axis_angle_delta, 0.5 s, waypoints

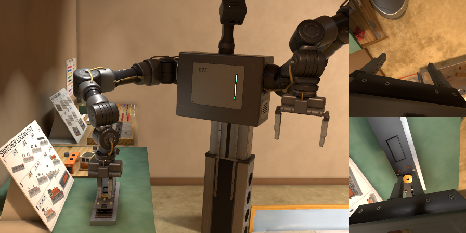R 533 -238 69, 0 0 -100, -45 89 0, 22. L 439 367 349, 0 0 -100, 0 100 0, 110. Base. Camera 1477 490 605, -88 -44 -21, -45 89 4

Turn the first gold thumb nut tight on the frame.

right position: 0.0 0.0 0.0; rotation: 0.00 0.00 -1.00 37.8; gripper: 3.5
left position: 0.0 0.0 0.0
base: 0.0 0.0 0.0
